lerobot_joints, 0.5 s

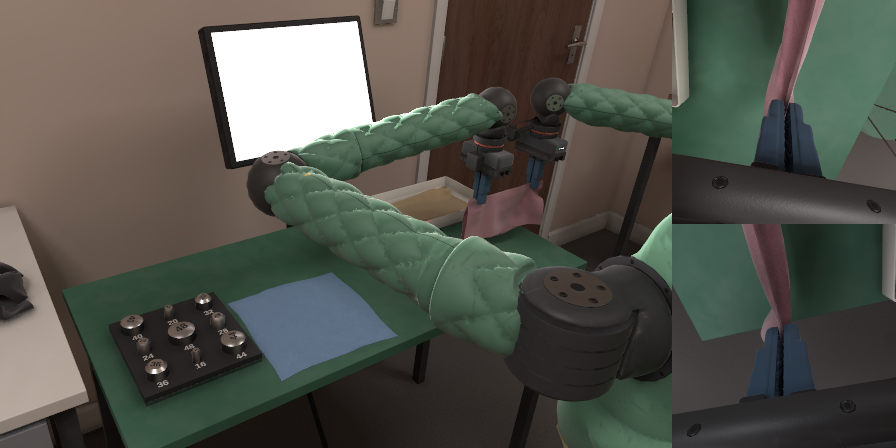R joints 93 47 -84 113 95 -97 -38, 708 -179 156, 0 0 -100, 97 25 0, 3. L joints 90 30 -80 113 93 -99 8, 664 -7 157, 0 0 -100, -97 -25 0, 3. Torso joints 474. Base. Camera -360 696 727, 83 -29 -48, -31 -95 4
{"right_j1.pos": 92.9, "right_j2.pos": 47.3, "right_j3.pos": -83.7, "right_j4.pos": 112.9, "right_j5.pos": 94.8, "right_j6.pos": -96.7, "right_j7.pos": -38.4, "right_grip.pos": 3, "left_j1.pos": 90.2, "left_j2.pos": 29.8, "left_j3.pos": -80.4, "left_j4.pos": 112.7, "left_j5.pos": 93.3, "left_j6.pos": -98.8, "left_j7.pos": 7.6, "left_grip.pos": 2, "t1.pos": 474.2, "forward.pos": 0.0, "left.pos": 0.0, "turn_left.pos": 0.0}

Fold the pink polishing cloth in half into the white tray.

{"right_j1.pos": 92.1, "right_j2.pos": 42.9, "right_j3.pos": -83.8, "right_j4.pos": 106.7, "right_j5.pos": 93.3, "right_j6.pos": -96.6, "right_j7.pos": -40.3, "right_grip.pos": 4, "left_j1.pos": 89.6, "left_j2.pos": 31.2, "left_j3.pos": -80.5, "left_j4.pos": 108.5, "left_j5.pos": 91.9, "left_j6.pos": -98.9, "left_j7.pos": 1.9, "left_grip.pos": 4, "t1.pos": 474.2, "forward.pos": -0.1, "left.pos": 0.0, "turn_left.pos": 0.0}
